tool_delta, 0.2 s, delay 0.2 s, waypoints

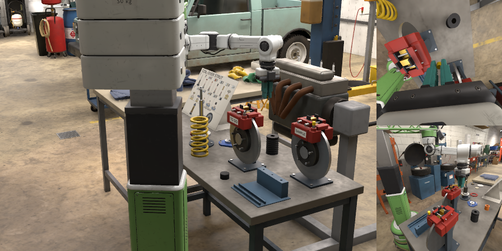R 338 579 2116, 0 100 1, 95 -1 32, 12. Base. Camera 1665, -1 32 95, 100 2 0

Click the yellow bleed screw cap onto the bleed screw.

R449399480500500514488 B500500500
